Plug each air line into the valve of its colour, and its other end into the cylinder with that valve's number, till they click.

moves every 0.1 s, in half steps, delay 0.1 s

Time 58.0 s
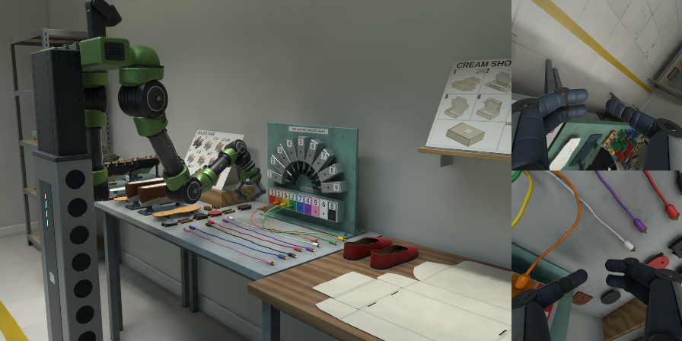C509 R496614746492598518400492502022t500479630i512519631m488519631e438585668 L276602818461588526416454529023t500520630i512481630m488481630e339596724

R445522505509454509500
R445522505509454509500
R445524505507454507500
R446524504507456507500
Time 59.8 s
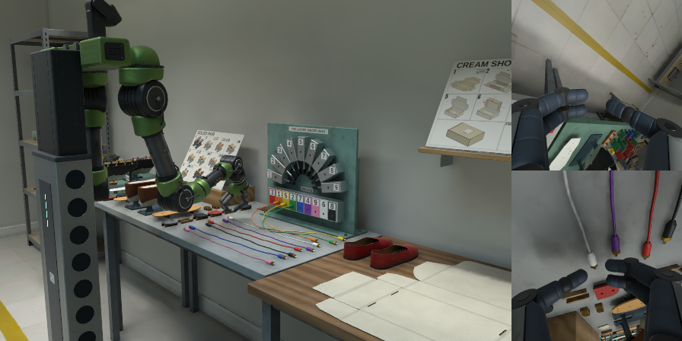C509 R477627748472595516419485443022t500479630i512519631m488519631e432590659 L276602818461588526416454529023t500520630i512481630m488481630e339596724

R499530506500490500500
R499538508500486500500
R499536506501484502500
R500528503503486500500
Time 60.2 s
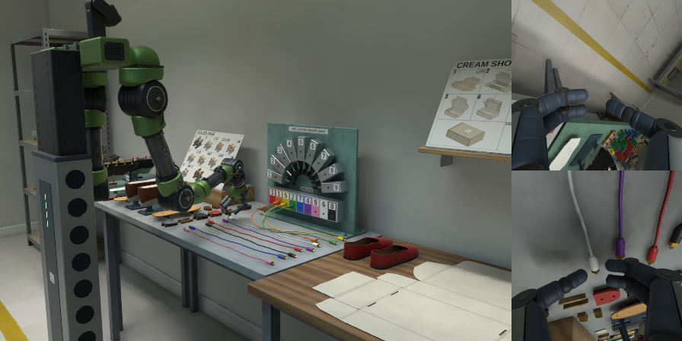C509 R477631749471595514422485439022t500479630i512519631m488519631e433590659 L276602818461588526416454529023t500520630i512481630m488481630e339596724

R500520500502488499500
R499518498502492499500
R499518498
R499514498500498500500
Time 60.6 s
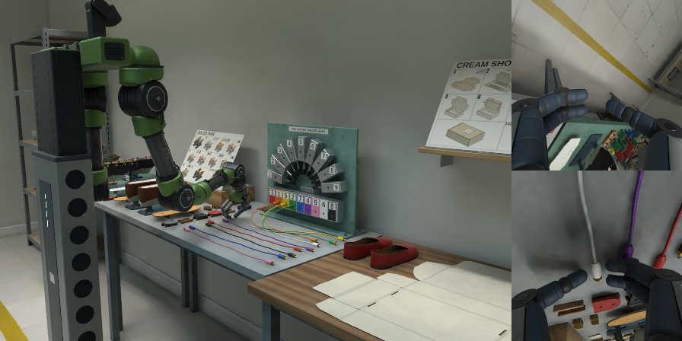C509 R477635750470594513426485434022t500479630i512519631m488519631e433590660 L276602818461588526416454529023t500520630i512481630m488481630e339596724

R500510497
R500508497
hold
hold
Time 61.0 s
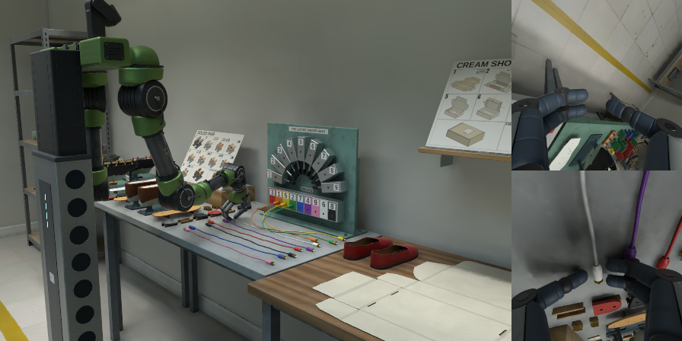C509 R477636750470595512426485434022t500480629i512520631m488519631e433589660 L276602818461588526416454529023t500520630i512481630m488481630e339596724

hold
Ri500499500
hold
Rt500501501i500498500m500498500
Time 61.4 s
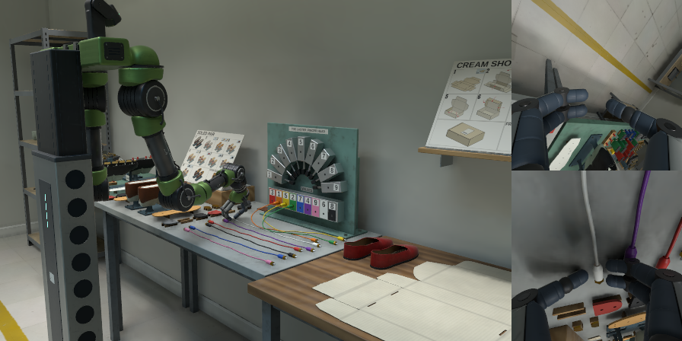C509 R477636750470595512426485434022t500481629i512520630m488519631e433589660 L276602818461588526416454529023t500520630i512481630m488481630e339596724

Rt500504500i500495500m500494499
R496508495t500505500
Rt500505500i500496500m500495499
R496506495t500505500i500496501m500495500
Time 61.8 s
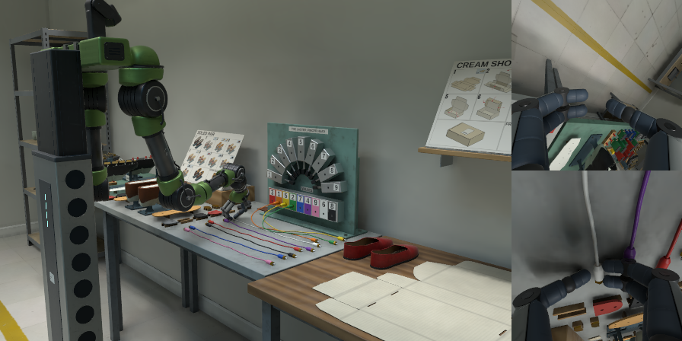C509 R478636750470595512426485434013t500484629i512515630m488514630e433589660 L276602818461588526416454529023t500520630i512481630m488481630e339596724

Rt500505500i500497501m500495500
R496504495t500499500i500500501m500501500
R496498495t500507495i500496498m500495497
R496488495t500517486i500488493m500487491
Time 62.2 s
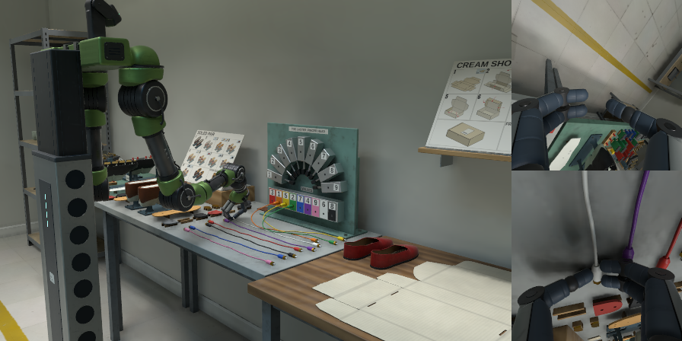C509 R478636750470595512426485434009t500486630i512512630m488512631e434589660 L276602818461588526416454529023t500520630i512481630m488481630e339596724

R496474495t500525477i500481487m500480486
R499456496t500521482i500480486m500479485
R506434491500504500500t500518488i500481487m500480487
R512414486500508500500t500515490i500485491m500483490
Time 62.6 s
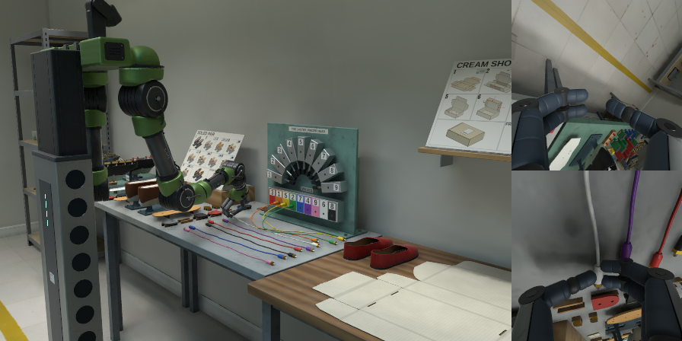C509 R477632750470595512426485434004t500491625i512513630m488513631e433589660 L276602818460588526416454529023t500520630i512481630m488481630e339596724

R524398475498514501500m500484490
R536384464498518501500
R548378453498526501500t500516489m500483489
R555376446497530502500t500518487i500483489m500481488
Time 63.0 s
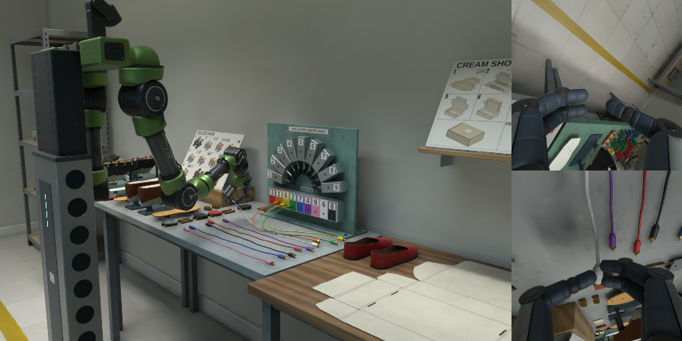C509 R481616746471595514421485440004t500491625i512513630m488512631e435589661 L276602818461588526416454529023t500520630i512481630m488481630e339596724

R559382438498536504500t500520484i500481487m500479486
R565388433497540502500t500521482i500479485m500478484
R570398430495544504500
R578410427495548504500
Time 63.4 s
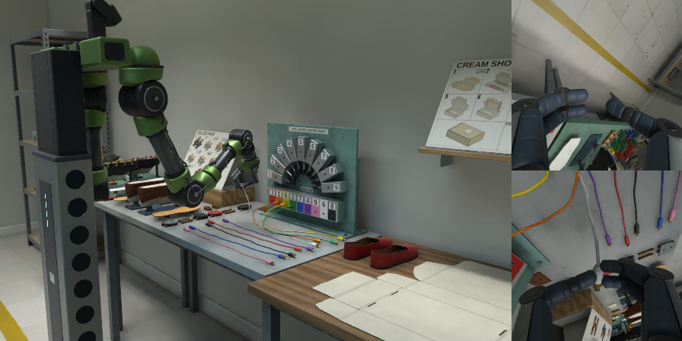C509 R491597737473594519411483457004t500491625i512513630m488513631e441586663 L276602818461588526416454529023t500520630i512481630m488481630e339596724

R582428426495548504500
R588446424495550504500
R591468425495548504500t500520484i500480487m500479486
R592484426495550504500t500517487i500483489m500481488
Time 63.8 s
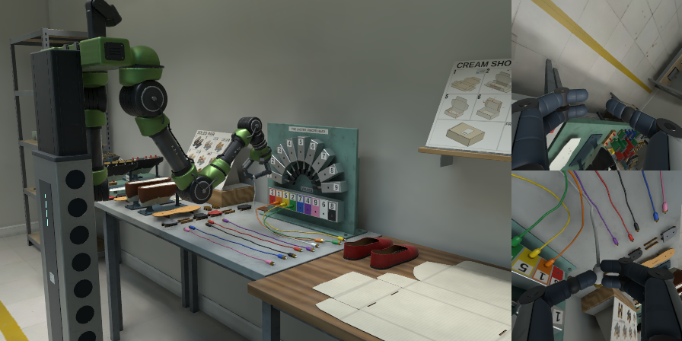C509 R504586726477594524404480483004t500491625i512513630m488513631e449583664 L277602818461588526416454529023t500520630i512481630m488481630e339596724

R593502428495550504500t500515490i500485491m500483490
R595514429496550501500
R594528432496548501500
R594536432496548501500
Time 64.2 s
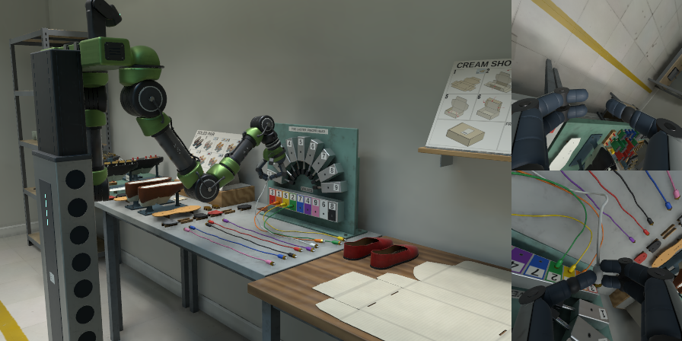C509 R519586715482594527403478510004t500491626i512513631m488512631e455581661 L277602818461588526416454529023t500520630i512481630m488481630e339596724

R594546432495548504500
R594552432495550504500t500516489i500484490m500483489
R596560431494550502500
R599564432496550501500t500517487i500483489m500482488
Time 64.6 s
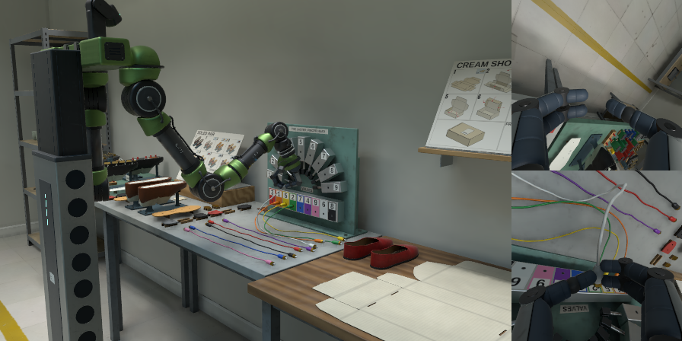C509 R537595703488595529411477539004t500491626i512513631m488512631e461579657 L277602818461588526416454529023t500520630i512481630m488481630e339596724

R599572436496548501500t500519484i500481487m500480486
R597578440496546501500t500521482i500479485m500478484
R594580452496540501500
R589576470497532500500
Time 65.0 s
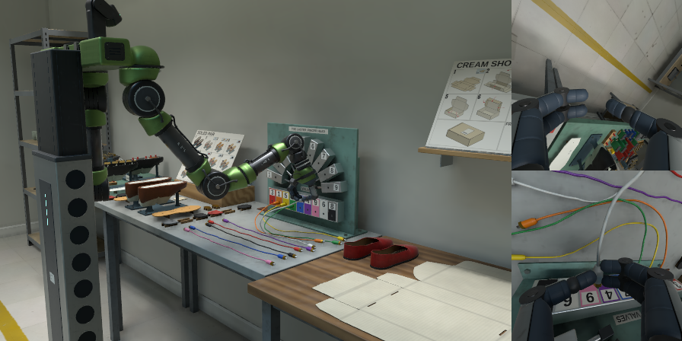C509 R553607694494595529424477561004t500491626i512513631m488513631e467576655 L277601817461588526416454529023t500520630i512481630m488481630e339596724

R570566491497522500500m500477484
R549556509
R527540517
R512526516
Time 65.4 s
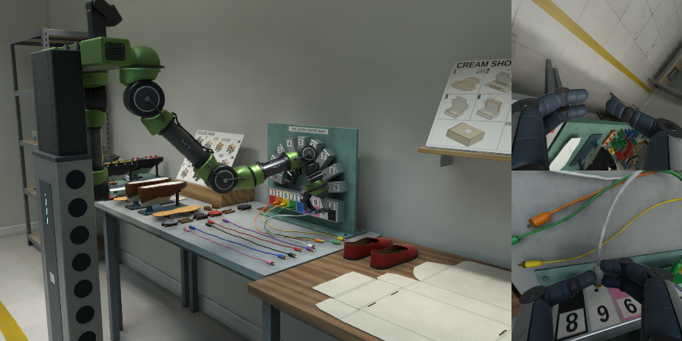C509 R563617693497596528430477568004t500491626i512513631m488513631e473571656 L277601818460588526416454529023t500520630i512481630m488481630e339596724

R504512509
R500504503502500499500t500519486i500482488m500480487
Rt500516489i500484490m500483489
Ri500485490
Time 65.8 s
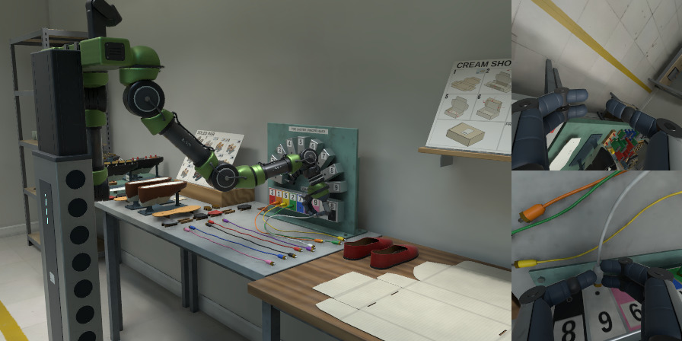C509 R563618695497596528430478568004t500491626i512513631m488513631e474570657 L277601818460588526416454529023t500520630i512481630m488481630e339596724

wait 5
R498498501
hold
hold
hold
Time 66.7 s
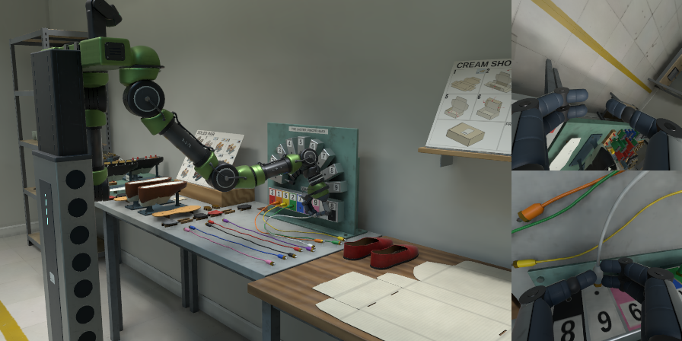C509 R563618695497596529430477568004t500491626i512513631m488512631e473570657 L277601818460588526416454529023t500520630i512481630m488481630e339596724

R504500502498500501500
R509502506497500502500
R511502509
R513500511
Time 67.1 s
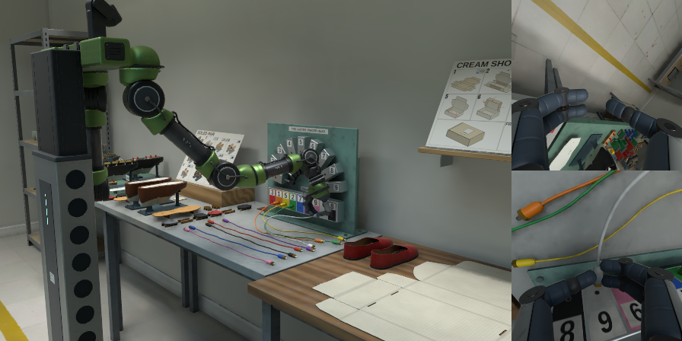C509 R564619696496596528430478568004t500491626i512513631m488512631e474569657 L277601817460588526416454529023t500520630i512481630m488481630e339596724

R511498509
R511498509
R511496509
R511498509
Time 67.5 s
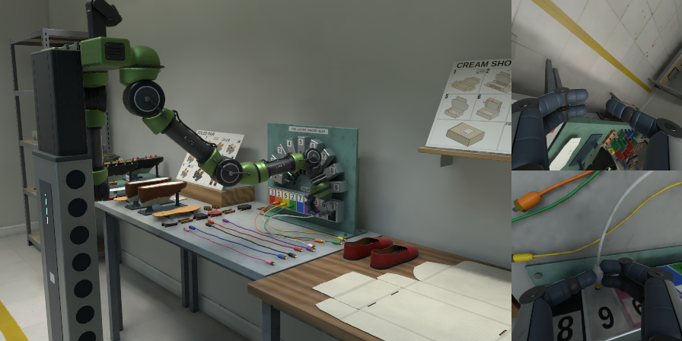C509 R566619697496596527430478568004t500491626i512513631m488513631e477566659 L277601818460588526416454529023t500520630i512481630m488481630e339596724

R514498512t500517488i500484490m500482489
R517498513t500519486i500482488m500480487
R519496516t500521483i500480486m500478485
R519496516t500521482i500479485m500477484
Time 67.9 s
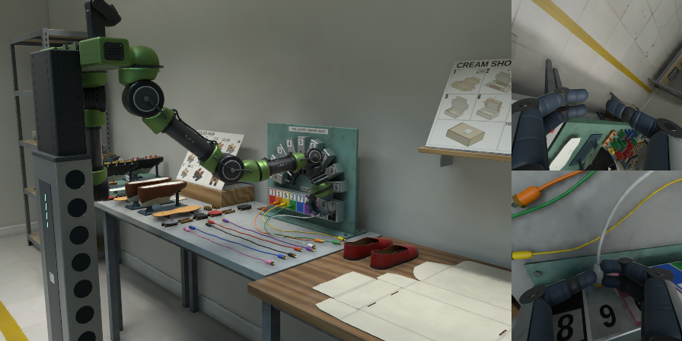C509 R568619698496596527431478568004t500492626i512513631m488513631e479563660 L276601817461588526416454529023t500520630i512481630m488481630e339596724

R517496517
hold
hold
R510496510
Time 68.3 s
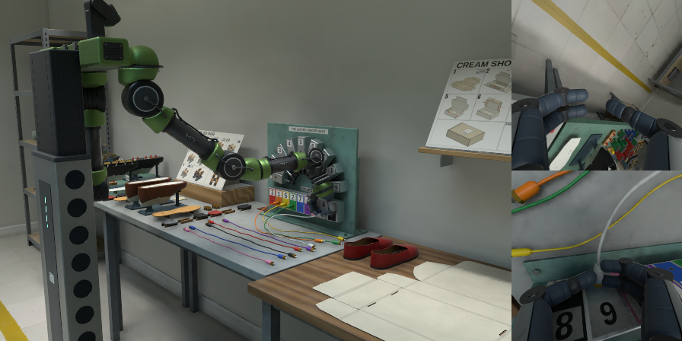C509 R568619699496596527431478569004t500492625i512513631m488513631e480562661 L276601817461588526416454529023t500520630i512481630m488481630e339596724

R504496505
R498496501
R497496500
R497496500
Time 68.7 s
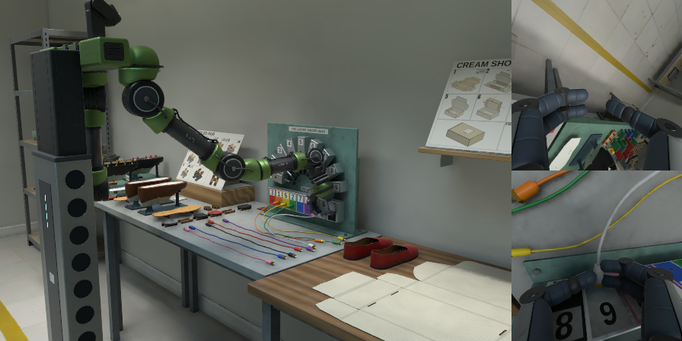C509 R568619699496596527431478568004t500492625i512513631m488513631e480562661 L277601817460588526416454529023t500520630i512481630m488481630e339596724

R498496501
R500496503
R501496504
hold
hold
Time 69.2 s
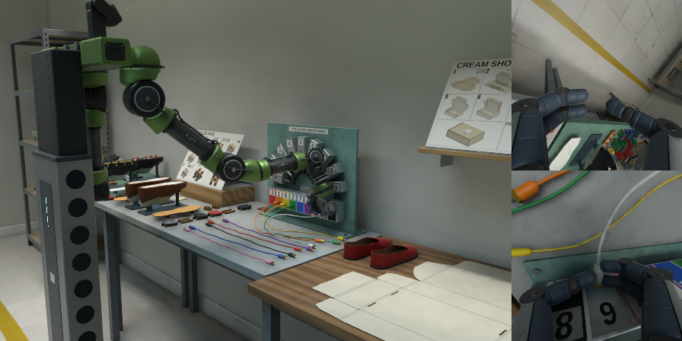C509 R568619699496596527431478568004t500492626i512513631m488513631e479563660 L277601817460588526416454529023t500520630i512481630m488481630e339596724

hold
R498496501t500519485i500481487m500479486
R497494500t500508494i500490493m500489493
Rt500494502i500502499m500502498
R497492500t500488504i500507500m500507500
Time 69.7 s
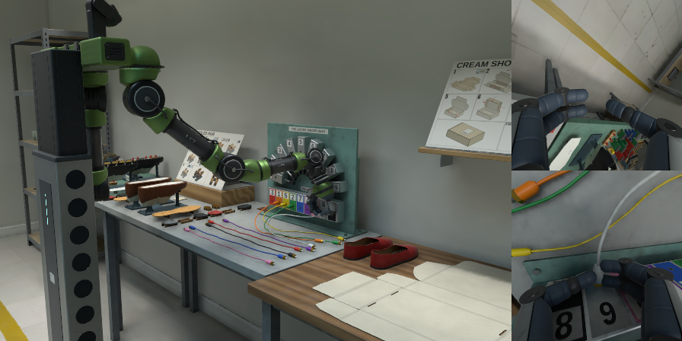C509 R568619699496596527431478568004t500491626i512512631m488512631e479563660 L277601817460588526416454529023t500520630i512481630m488481630e339596724

R499492498t500487504i500508500m500508500
R499492496
R500480493t500497501i500502500m500502500
R499466488
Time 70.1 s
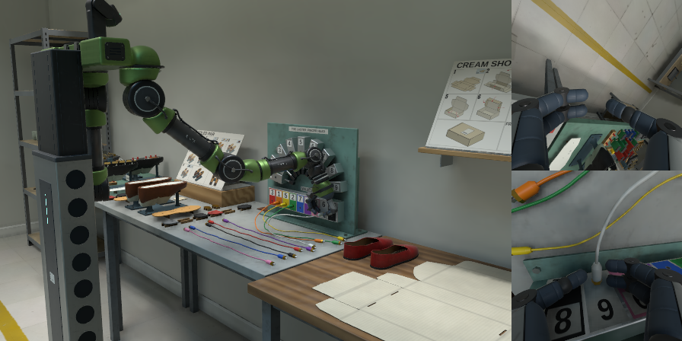C509 R568618699496596527430478568024t500479629i512520630m488520631e479563660 L277602818460588526416454529023t500520630i512481630m488481630e339596724

R484454477500494500500t500501500
R464448467502484499500
R430458479503472498500
R406470499504462499500
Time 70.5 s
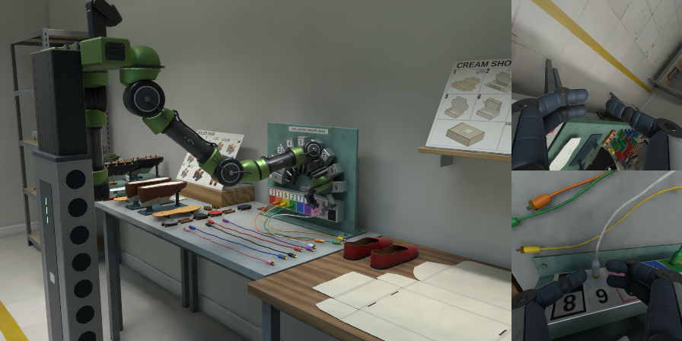C509 R564610695495596528426478563023t500479630i512520630m488520631e475568657 L277601818460588526416454529023t500520630i512481630m488481630e339596724

R389486523504456499500
R383496540504452499500
R383506550505450496500
R385510553505450496500
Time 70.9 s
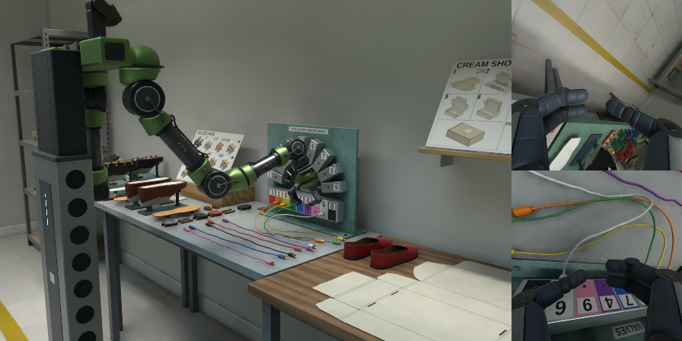C509 R546609700489595528412478543023t500479630i512520630m488520631e463578655 L277602817460588526416454529023t500520630i512481630m488481630e339596724

R387514555505450496500
R388514556504450499500
R388516556504452499500
R387516559504452499500
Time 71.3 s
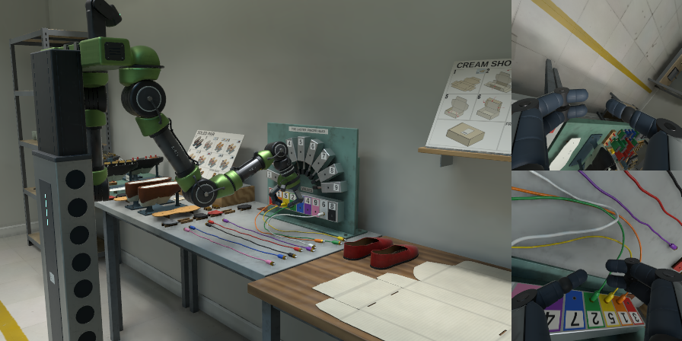C509 R530611708484595526404479520023t500479630i512520630m488520631e454584655 L277602818460588526416454529023t500520630i512481630m488481630e339596724

R386518560506450498500
R384520559506450498500
R384520559506450498500
R386520557506452498500
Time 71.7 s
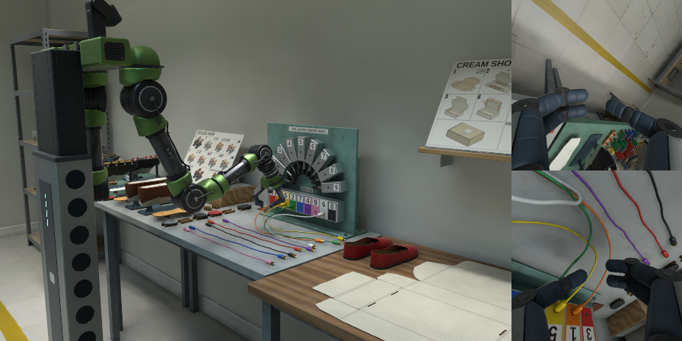C509 R510615719478595523403480490023t500479630i512520630m488520631e442589654 L277602818460588526416454529023t500520630i512481630m488481630e339596724

R386522557506452498500
R388522556506452498500
R388522556506450498500
R392522555506450498500
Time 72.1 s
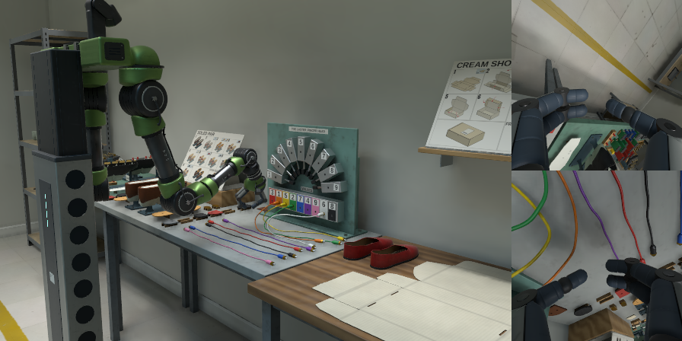C509 R494618727474595520407482467023t500479630i512520630m488520631e436591653 L277602818460588526416454529023t500520630i512481630m488481630e339596724

R395524553506452498500
R403524547504456499500
R426530534504464499500
R452536519503472498500
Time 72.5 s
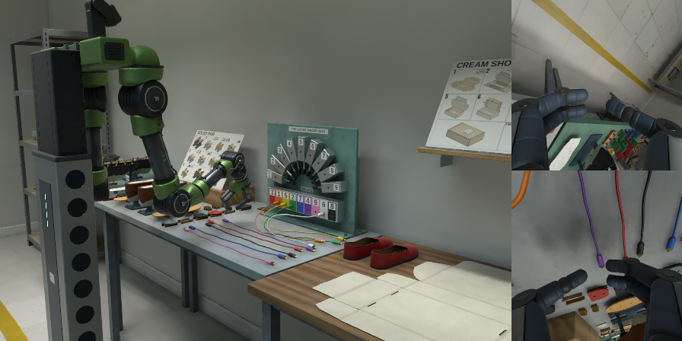C509 R478621736471595515419484444023t500479630i512520630m488520631e430592652 L276602818460588526416454529023t500520630i512481630m488481630e339596724

R477532506502482499500
R493522500
hold
hold
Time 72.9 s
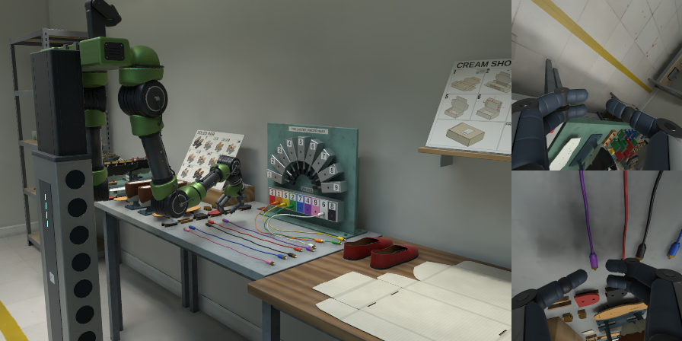C509 R474626737470595512425485435023t500479630i512520630m488519631e428593651 L276602818461588526416454529023t500520630i512481630m488481630e339596724

hold
hold
R494514502
R491530504503500500500
R490542507
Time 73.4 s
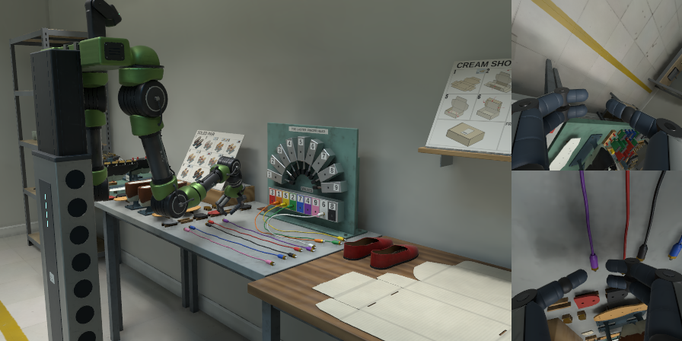C509 R473629738470595512425485435023t500479630i512520630m488519631e428593651 L276602818461588526416454529023t500520630i512481630m488481630e339596724

R492544506
R494538502
R497530500
R499520498500502500500
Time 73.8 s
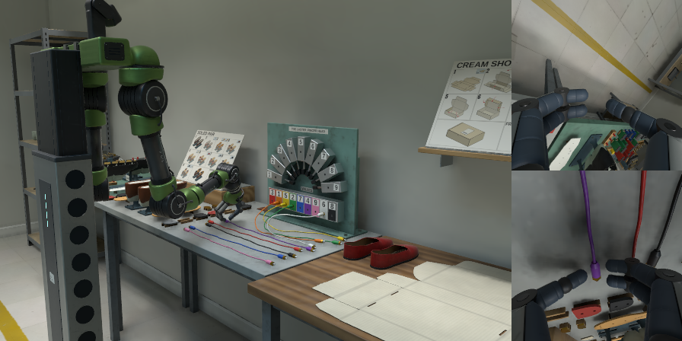C509 R472635739470594513425485435023t500479630i512520630m488520631e427593650 L276602818461588526416454529023t500520630i512481630m488481630e339596724

R499512498
hold
hold
hold
R499506496t500503501i500495500m500495500
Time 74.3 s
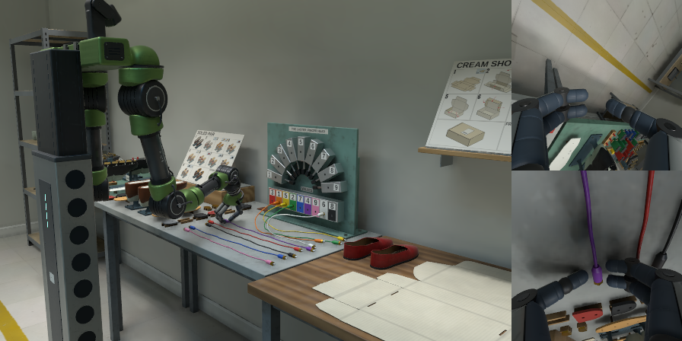C509 R472636739470595514425486436022t500481628i512520630m488520631e427593650 L276602818461588526416454529023t500520630i512481630m488481630e339596724

hold
Rt500503501i500495500m500495500
Rt500503501i500495500m500495500
R496502495t500503501i500495500m500495500
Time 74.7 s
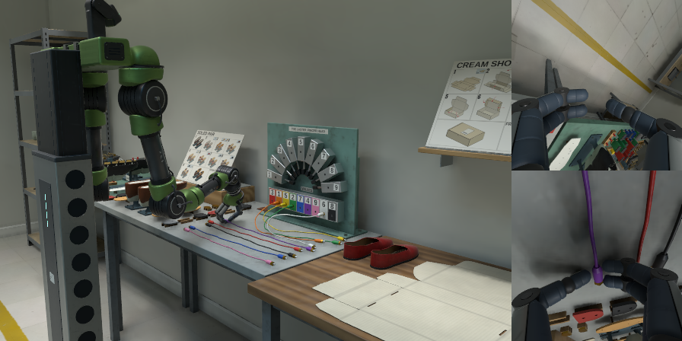C509 R472636739470595514425486436013t500484628i512515630m488515631e427593650 L276602818461588526416454529023t500520630i512481630m488481630e339596724

R496500495t500503501i500495500m500495500
R498492497t500498501i500495500m500501500
R499482496t500504498i500497498m500496498
R500464497t500515490i500489493m500488493
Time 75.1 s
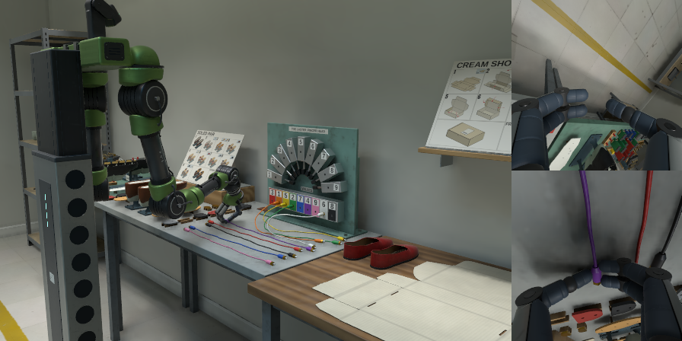C509 R472636739470594513425485436009t500485629i512511631m488512631e427593650 L276602818461588526416454529023t500520630i512481630m488481630e339596724

R502444496500502500500t500520484i500486490m500484490
R510422493500506500500t500517487
R518402487500510500500i500484490m500484490
R533386481500518503500t500515490
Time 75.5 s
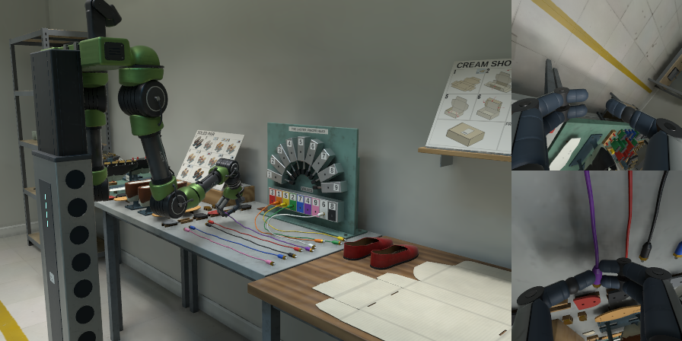C509 R473627739470594514424485437004t500490625i512511631m488511631e427593651 L276602818461588526416454529023t500520630i512481630m488481630e339596724

R546374474498526504500
R558372468497534502500t500516489i500483489m500483489
R566376462497540502500
R573388457495546504500t500519486i500482487m500481487
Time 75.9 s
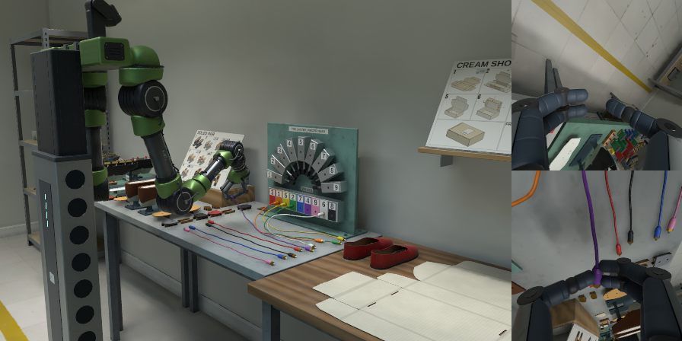C509 R480608735471594517416484449004t500490625i512511631m488511631e432591655 L276602818460588526416454529023t500520630i512481630m488481630e339596724

R574400456495548504500t500521484i500480486m500479486
R579418456495550504500t500521483i500479485m500478485
R582432456495550504500t500520484i500480486
R584450456495552504500t500518487i500482488m500481487
